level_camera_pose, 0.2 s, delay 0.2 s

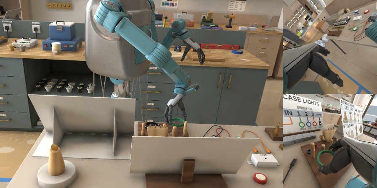R 213 622 1142, 23 85 -47, -85 -6 -52, 73, tips 19 7 124, 21 99 126, 3 90 125. L 319 409 1488, 0 100 0, -92 0 38, 96, tips 15 12 123, 21 -106 124, 4 -106 125. Base. Camera 686, 2 39 92, 100 -5 0
R553655535523585453415494448073t500500500i500500500m500500500 L580602622500600500408500538096t500500500i500500500m500500500 B500500500

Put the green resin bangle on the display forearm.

R546634525515585450407494463058t499511499i500501500m501490499
